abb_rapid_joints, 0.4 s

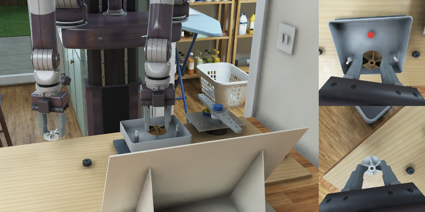R joints 17 37 40 95 1 8 9, 380 -286 957, 0 0 -100, 46 89 0, 47. L joints -23 51 25 69 -1 35 11, 496 3 993, 1 0 -100, 22 98 1, 47. Torso joints 892. Base. Camera 1502 -314 1519, -87 28 -40, 30 95 2
T_ROB_R: MoveAbsJ [16.9,37.0,39.7,95.1,1.2,7.9,9.0], vmax, fine, tool0;
T_ROB_R: g_MoveTo 46.8;
T_ROB_L: MoveAbsJ [-23.2,51.2,24.6,69.3,-0.6,34.5,11.0], vmax, fine, tool0;
T_ROB_L: g_MoveTo 46.6;
Set_torso [891.9];
Set_base [0.0,0.0,0.0];

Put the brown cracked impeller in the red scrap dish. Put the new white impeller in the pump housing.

T_ROB_R: MoveAbsJ [9.3,32.4,34.5,94.5,-0.1,18.8,-4.9], vmax, fine, tool0;
T_ROB_R: g_MoveTo 37.0;
T_ROB_L: MoveAbsJ [-23.2,48.3,24.1,70.8,-0.5,36.8,10.9], vmax, fine, tool0;
T_ROB_L: g_MoveTo 36.9;
